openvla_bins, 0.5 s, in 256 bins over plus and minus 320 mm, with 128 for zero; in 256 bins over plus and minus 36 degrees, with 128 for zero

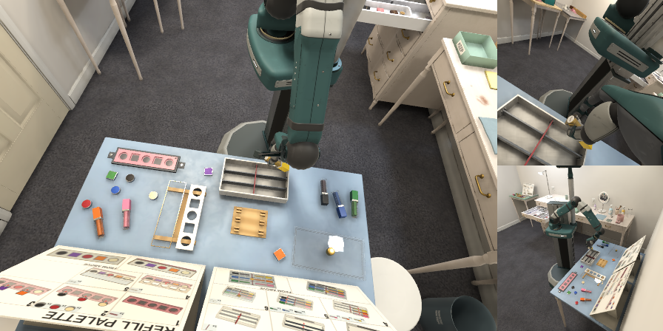R 71 -24 801, -24 49 83, 18 -82 54, 16, tips 16 31 125, 21 61 126, 4 63 125. Base. Camera 1599, 9 -47 -88

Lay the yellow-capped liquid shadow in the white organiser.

127 133 138 128 128 128 3 128 128 128 128 128 128 128 128 128 128 128 128
